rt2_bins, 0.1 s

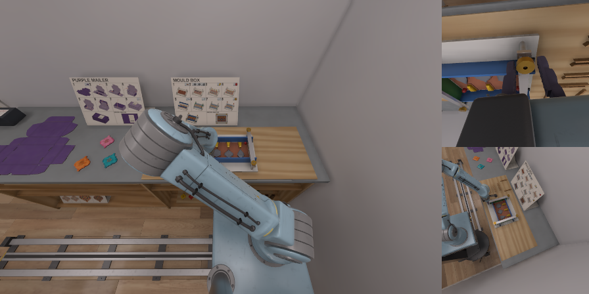R 391 246 92, 0 0 -100, -15 99 0, 33. Base. Head 0 54. Camera 13 184 742, 59 0 -81, 0 -100 0

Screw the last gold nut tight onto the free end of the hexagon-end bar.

0 130 130 129 128 128 171 137 128 128 128 128 128
